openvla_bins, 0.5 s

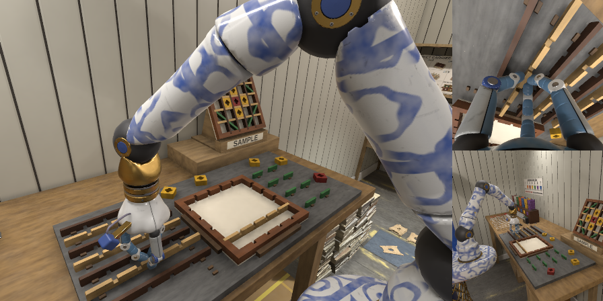R -156 214 519, -5 92 39, -65 -33 69, 4, tips 0 -14 147, 4 5 146, -8 5 145. Base. Camera 452, 4 -92 -39

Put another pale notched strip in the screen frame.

154 92 135 128 129 127 32 128 133 124 122 125 122 135 124 121 128 128 128
